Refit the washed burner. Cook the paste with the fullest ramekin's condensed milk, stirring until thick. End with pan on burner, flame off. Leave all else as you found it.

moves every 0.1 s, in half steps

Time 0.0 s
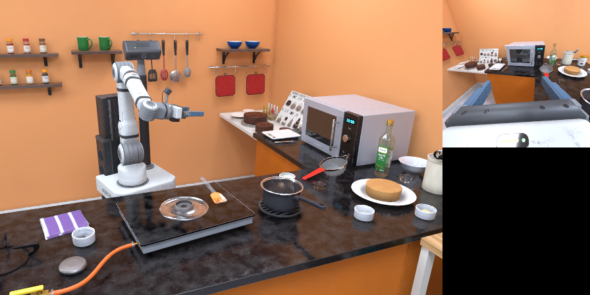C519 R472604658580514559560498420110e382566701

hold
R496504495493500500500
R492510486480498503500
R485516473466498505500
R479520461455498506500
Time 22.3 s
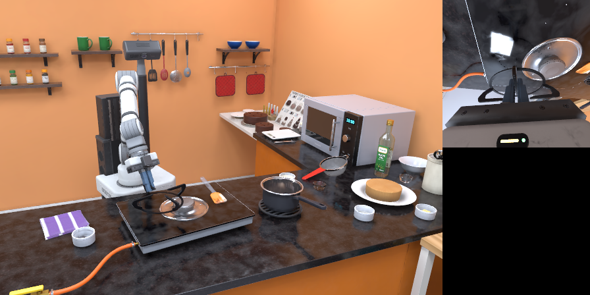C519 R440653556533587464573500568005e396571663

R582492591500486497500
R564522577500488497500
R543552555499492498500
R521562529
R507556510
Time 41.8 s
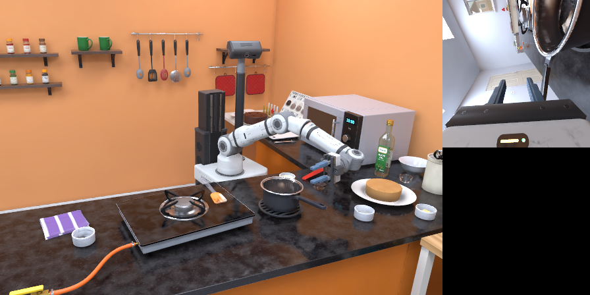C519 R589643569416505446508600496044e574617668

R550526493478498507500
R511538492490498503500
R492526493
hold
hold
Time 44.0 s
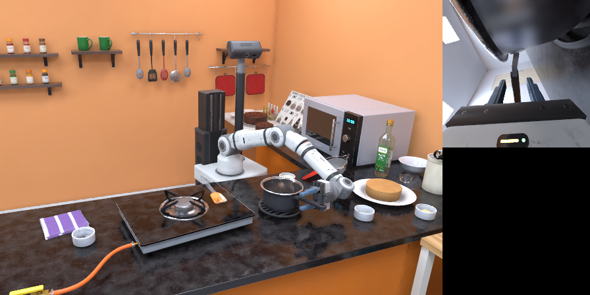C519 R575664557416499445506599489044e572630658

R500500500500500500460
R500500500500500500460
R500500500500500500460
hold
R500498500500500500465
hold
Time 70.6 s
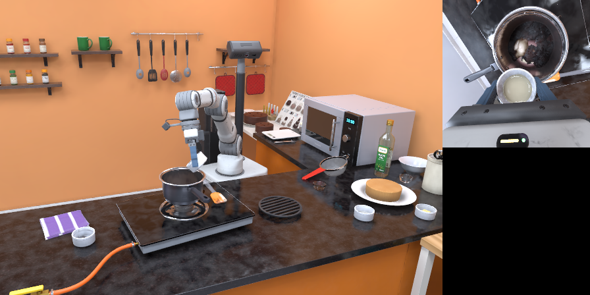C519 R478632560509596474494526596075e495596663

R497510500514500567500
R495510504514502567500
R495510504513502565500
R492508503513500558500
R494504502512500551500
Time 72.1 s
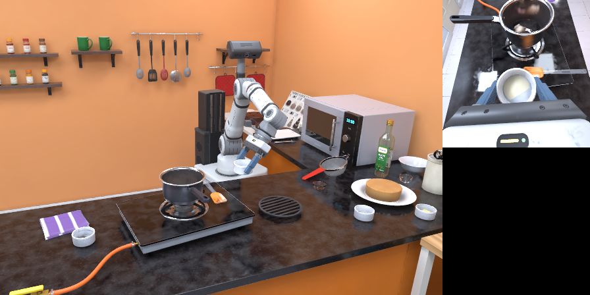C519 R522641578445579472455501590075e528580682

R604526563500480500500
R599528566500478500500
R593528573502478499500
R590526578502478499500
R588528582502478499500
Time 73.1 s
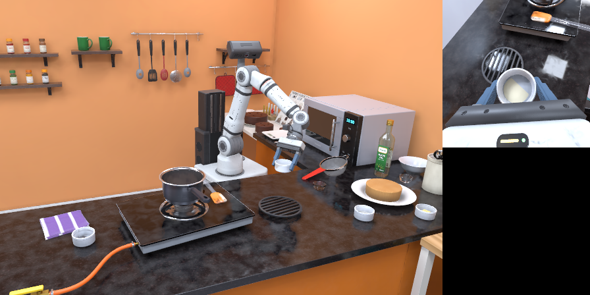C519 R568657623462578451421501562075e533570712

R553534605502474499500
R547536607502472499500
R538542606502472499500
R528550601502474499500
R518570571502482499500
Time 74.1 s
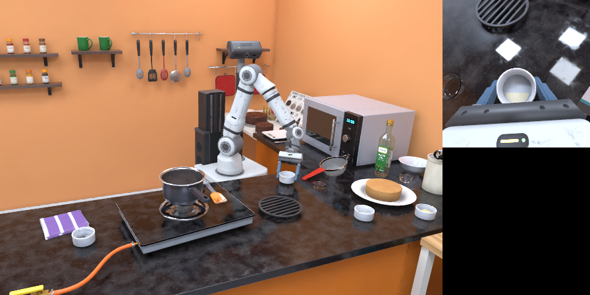C519 R579685655478579443407501537075e537569720

hold
hold
R500500500
R500502500
R502506499
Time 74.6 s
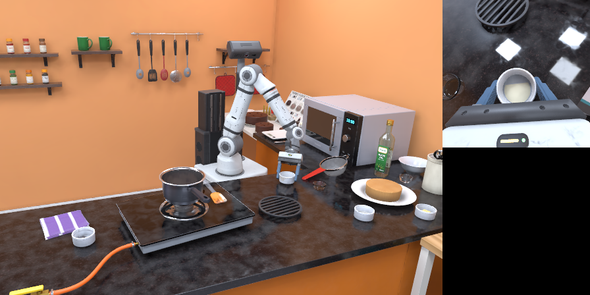C519 R579685655478579443407501537075e538569719

R500508500
R500510500
R500510500
R500510500
R500500500
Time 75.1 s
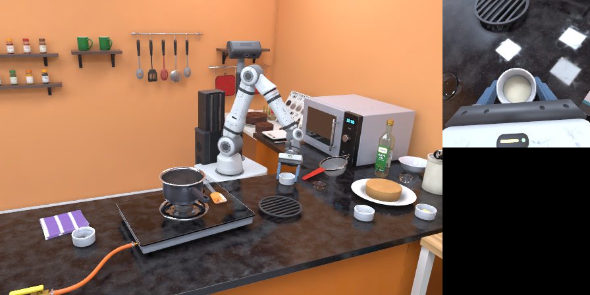C519 R579687654477578442407501537075e539570718

hold
hold
hold
hold
hold
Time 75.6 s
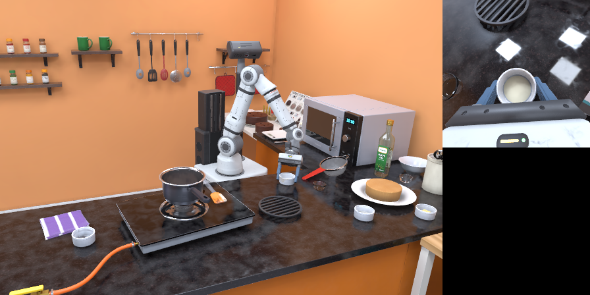C519 R580687654477579443407501537075e539570719

R500500500500500500517
hold
hold
hold
hold
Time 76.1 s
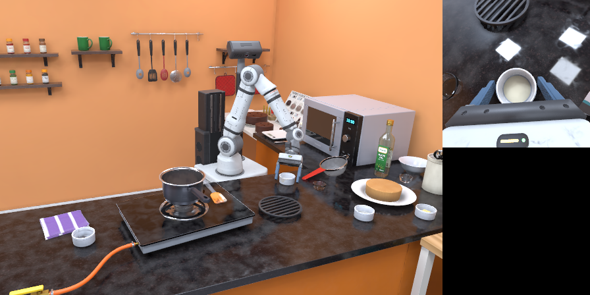C519 R580687654477579443407501537092e539570719

hold
hold
hold
R505482514
R510464527
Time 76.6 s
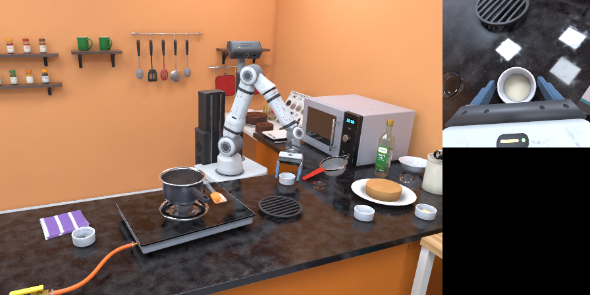C519 R580684656477579442407501537092e538569720

R512456533
R516458535500502497500
R534464549499504488500
R554472567499506478500
R568484582500508470500
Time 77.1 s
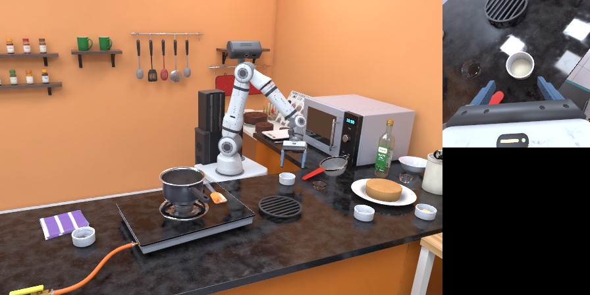C519 R590674670485580442409512540092e531567726

R574492594504510465500
R574494604506512461500
R568494609509514461500
R560494612513514463500
R554494617515512464500
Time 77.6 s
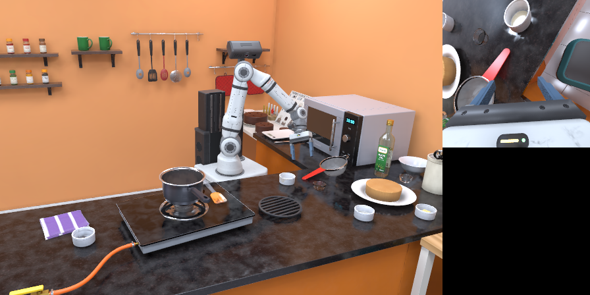C519 R608673699507585448424538552092e529567731

R547494622517514465500
R539492623519514469500
R530492625523514471500
R521492626524514472500
R512490628525514474500
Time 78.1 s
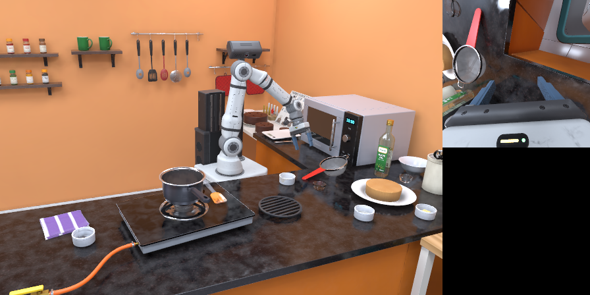C519 R616670733525589461444546569092e526567735

R506490630528514477500
R498490628529514479500
R491490629529514481500
R479488627531514485500
R473488625533514488500
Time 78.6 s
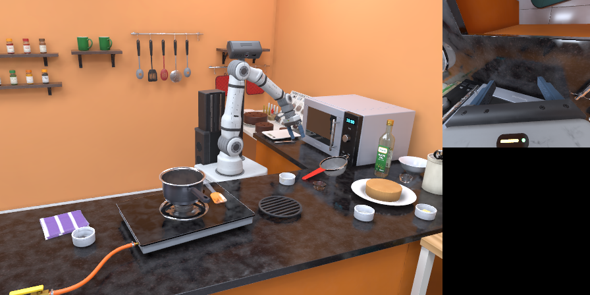C519 R614667768537591480462534586092e523566737

R466486622533514491500
R459486622532514493500
R449486620534514495500
R444488613533514498500
R448500601531514502500
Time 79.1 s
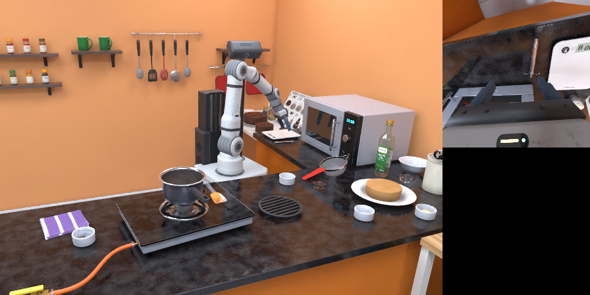C519 R601663799541591501476509597092e520566738

R456518585525512504500
R478536551514506502500
R498546521
R505534504503500500500
hold
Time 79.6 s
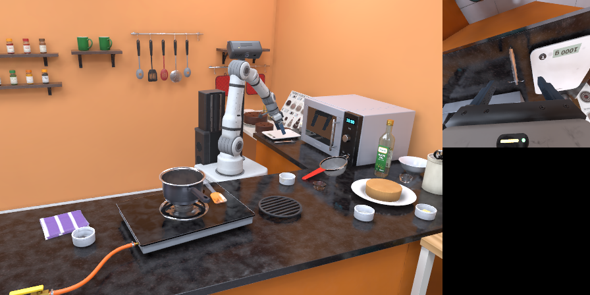C519 R597672808540591508481500598092e524567743

hold
hold
R500500500500500500460
R500500500500500500460
R500500500500500500460
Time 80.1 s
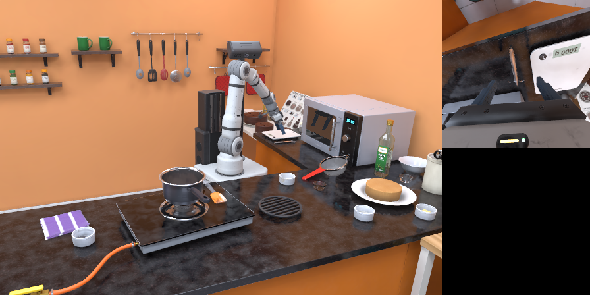C519 R597672808540591508481500598082e524567743

R500500500500500500460
R500500500500500500460
R500500500500500500460
hold
hold
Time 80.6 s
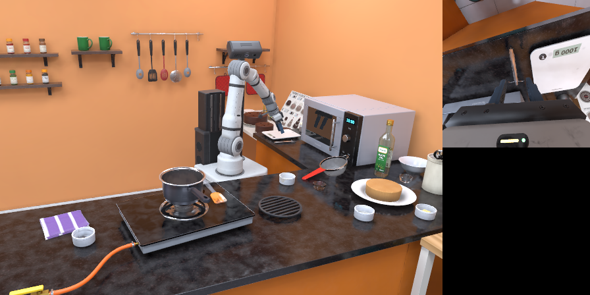C519 R597672808540591508481500598037e524567743

hold
hold
hold
hold
hold
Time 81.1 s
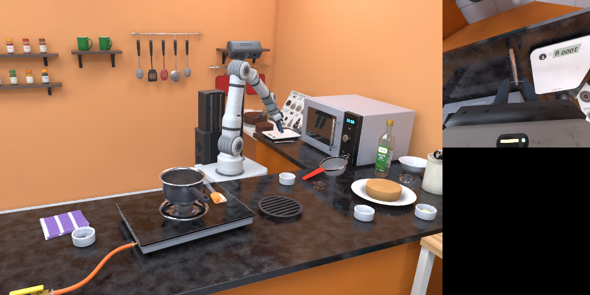C519 R597672808540591508481500598029e524567743

R504510499
R509520498
R512530499500498500500
R513536498
R514542499
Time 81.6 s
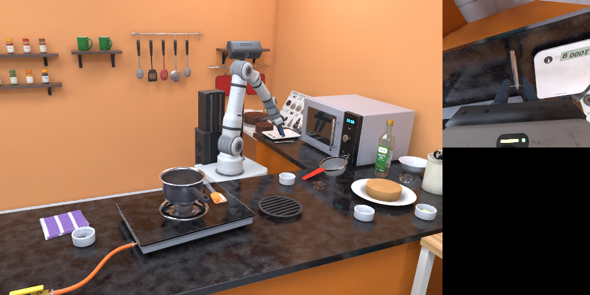C519 R600679808540591508480500598029e527568747

R518544501
R517540503
R514534502
R511524502
R508518501
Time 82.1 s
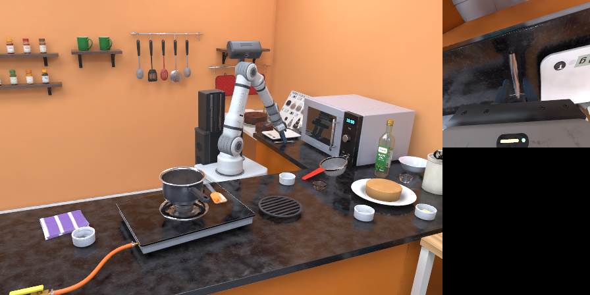C519 R604688809540591508480500598029e534570753

hold
R500502500
hold
hold
R500500500500500500493
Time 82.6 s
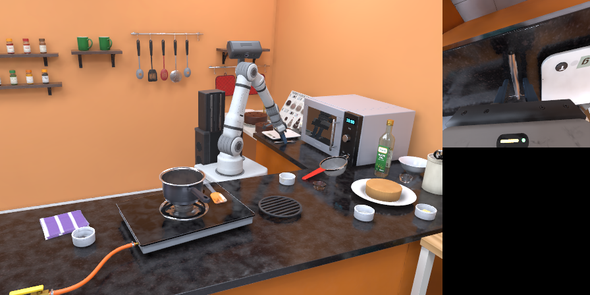C519 R604689809540591508480500598029e535570754

hold
hold
R500500500500500500493
hold
R500500500500500500493
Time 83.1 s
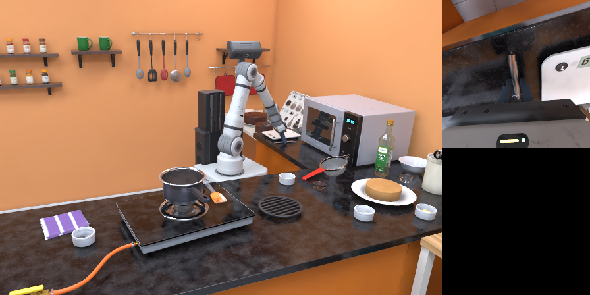C519 R604689809540591508480500598014e535570754

hold
R500500500500500500495
hold
hold
hold
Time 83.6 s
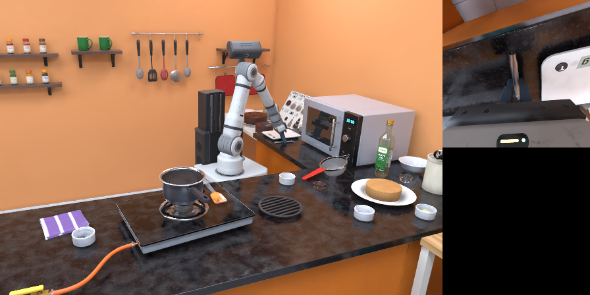C519 R604689809540591508480500598012e535570754

hold
R500472500
R501444494
R508424477500508500500
R518422454500516500500
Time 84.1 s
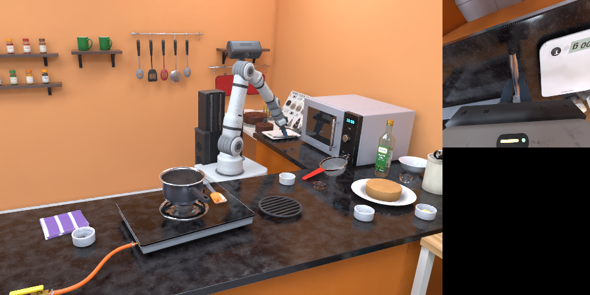C519 R605677805540591507484500599012e530568748

R529440421500528500500
R536466394500538500500
R535484379500542500500
R529492377498544501500
R519492374497546500500
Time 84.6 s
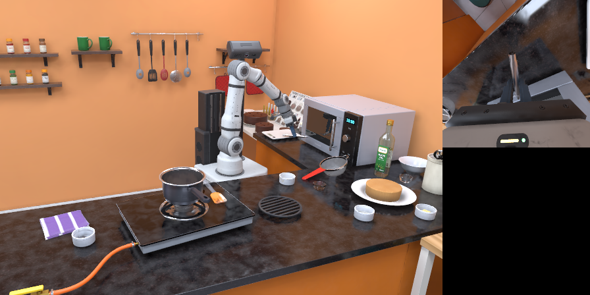C519 R613669776539592493519499598012e523566738

R515494372499546498500
R507494371499548498500
R499494371498550501500
R491494373498550501500
R483496373499550498500
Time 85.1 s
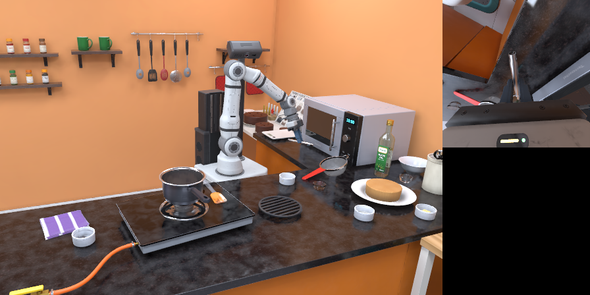C519 R613668742532592476560499580012e518566733

R476496373497552500500
R472496374498552501500
R466496376498554501500
R460498378497556500500
R452500381497558500500
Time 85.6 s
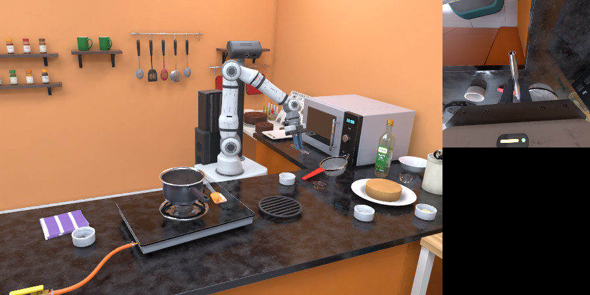C519 R604667708517592463591500541012e513566732

R448500382498558501500
R443500386500558500500
R440502388498560501500
R435504391498562501500
R430504395498562501500
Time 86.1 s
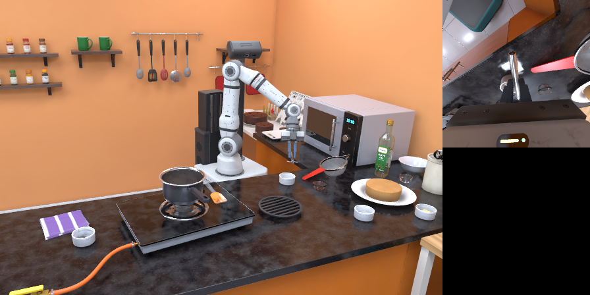C519 R588667678494592461599500486012e515566732

R427506397497562500500
R422508401498562501500
R419508403498562501500
R415508409498562501500
R410510415498562501500
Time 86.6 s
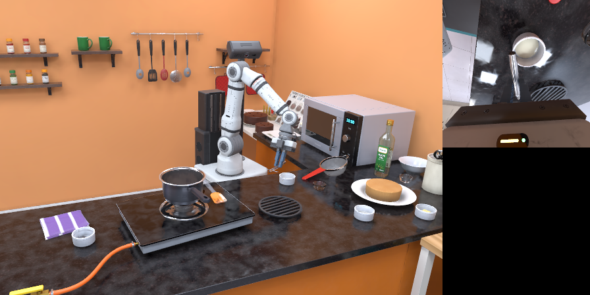C519 R566669653474592470575500434012e522566726

R407510417498562501500
R403512422498560501500
R405518431498556501500
R423544450498544501500
R449568468498530501500
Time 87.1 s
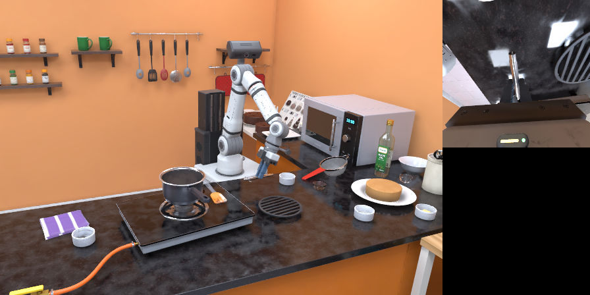C519 R543677636463592486535500406012e526568713

R474570485500514503500
R491558494
R500532500
R501510502
R501500502
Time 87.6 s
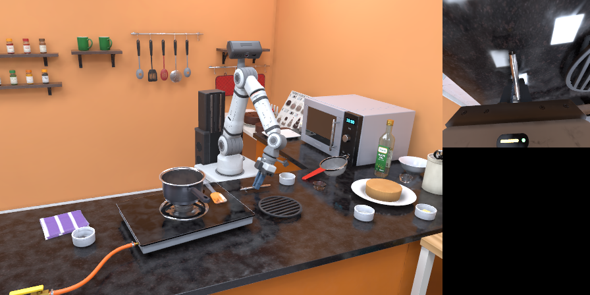C519 R541687635461591487532500405012e530571704

hold
hold
R500502500
R500504500
R500508500
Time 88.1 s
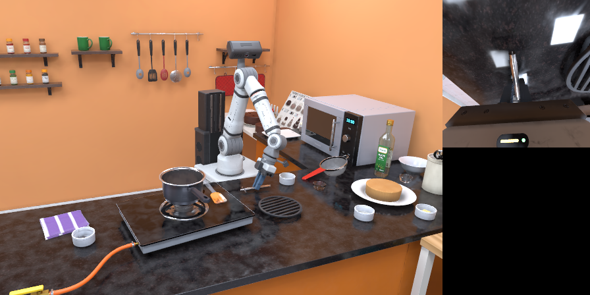C519 R541687635461591487532500405012e530571704

R500510500
R500510500
R500508500
R500498500
hold
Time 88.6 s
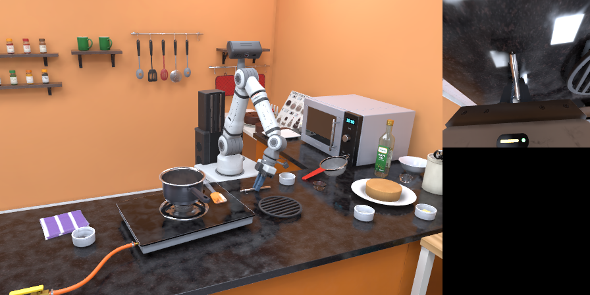C519 R541689635461591487532500405012e531572703

hold
hold
hold
hold
R500500500500502500511
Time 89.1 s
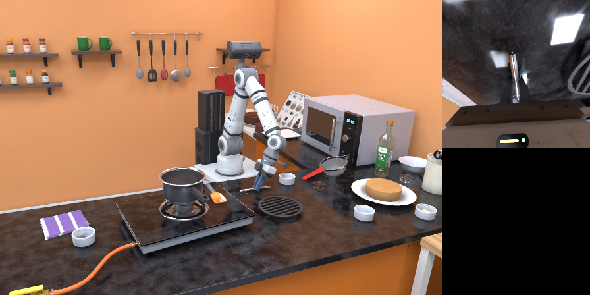C519 R541689635461591487532500405012e531572703

hold
hold
hold
hold
hold
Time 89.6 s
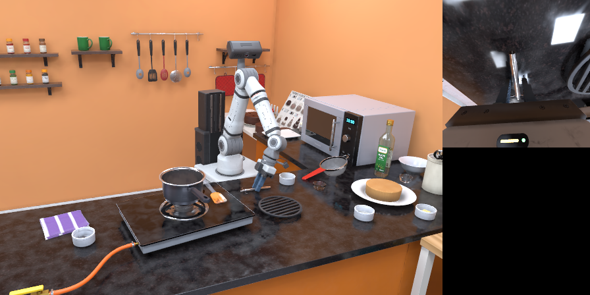C519 R541689635461591488531500405023e531572703

R508478504
R518458507
R522448509
R515448507500502497500
R496452501508512487500
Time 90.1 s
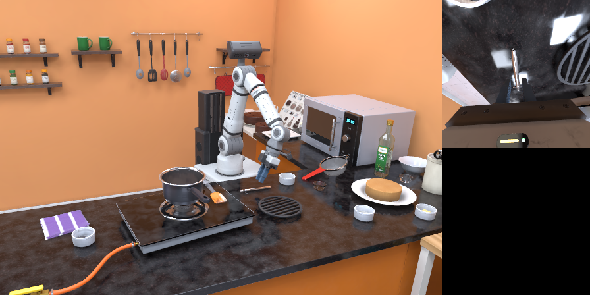C519 R545677636463592489530500404023e529570709

R473460497512524476500
R456468488514532465500
R448470484512534456500
R443470477508534450500
R441470471504534448500
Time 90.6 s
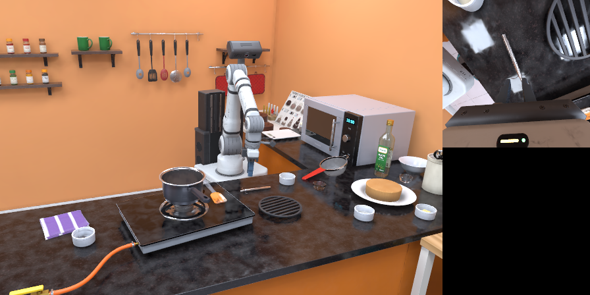C519 R532668632501600505501505400023e519568712

R439470468499534448500
R438474466495534449500
R431480467490534450500
R422486468486534451500
R414492471481536454500
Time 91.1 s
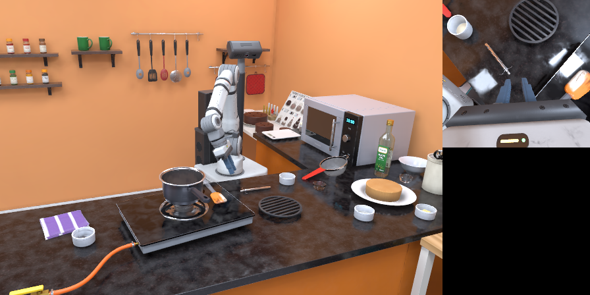C519 R513663623547588489470504405023e510568710

R407496474481540457500
R396504477478542459500
R389512480475542463500
R382516488476544468500
R378520493478544474500
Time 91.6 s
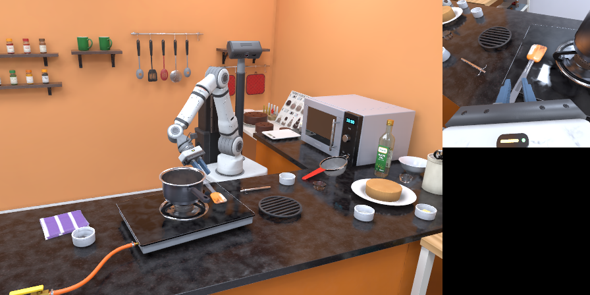C519 R483665618561561450435501424023e495571706

R378524500479544478500
R379526505480544483500
R391534504482540489500
R412542498484534492500
R457544482491520494500
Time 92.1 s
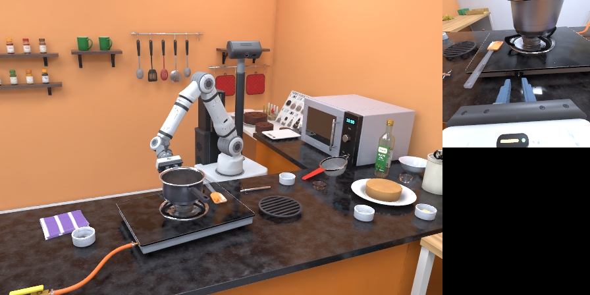C519 R454674618545543421413501451023e478578703

R497540472499508498500
R510524480
R505508494
hold
hold
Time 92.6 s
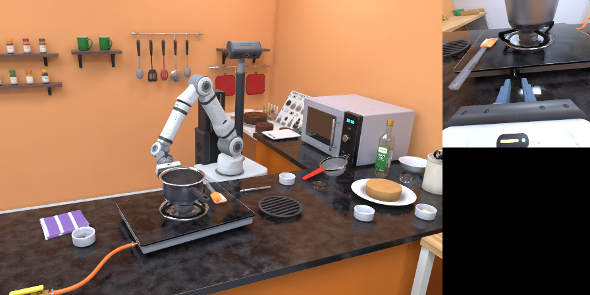C519 R455678615543543421412501452023e475580699

R502500499500500500494
R502502496
R505504494
R506504491
R506502491
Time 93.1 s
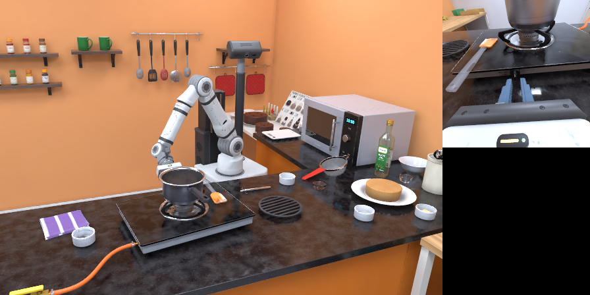C519 R456679613543543421412501452017e475581698

R506504491
R506504491
R506504491
R506504491
R506504491
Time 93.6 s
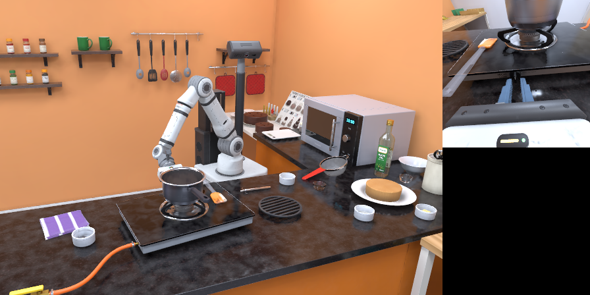C519 R458680611543543421412501452017e475581696

R506504491
R506504491
R506504491
R504502492
R504502495
